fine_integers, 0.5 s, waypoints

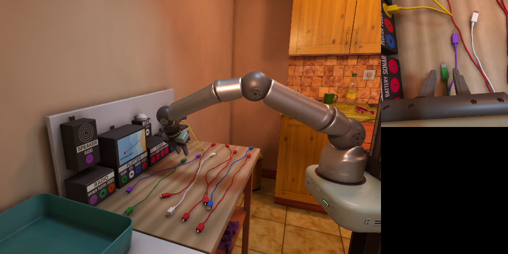R 642 -192 53, -25 -44 -86, -87 49 0, 31. Base. Camera 569 856 454, 3 -96 -26, -100 -3 -1
64168,-19187,5305,13408,-23013,3637,3097,0,0,0

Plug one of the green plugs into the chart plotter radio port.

64301,-19112,2139,13427,-23009,3637,2797,-9,4,2
